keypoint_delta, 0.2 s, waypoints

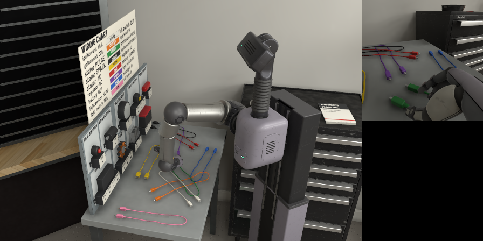R -55 1085 1508, -37 68 63, 87 0 50, 17, tips 12 19 104, 12 60 106, 5 37 63, -9 34 55. Base. Camera 1122, 0 49 87, 100 1 0

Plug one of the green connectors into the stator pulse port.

R492514518502499501493499498t500500500i500500499m500500500r500500500 B500500500
